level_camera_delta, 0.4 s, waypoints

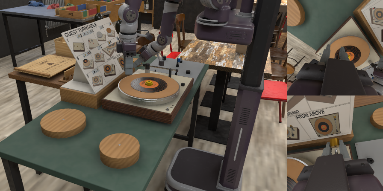R -31 509 1375, -65 71 26, 37 0 93, 28. L -55 397 1003, -1 100 1, -21 -1 98, 32. Base. Camera 608, 1 46 89, 100 -2 0

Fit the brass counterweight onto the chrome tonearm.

R512499497500500501490 L500500500 B500500500
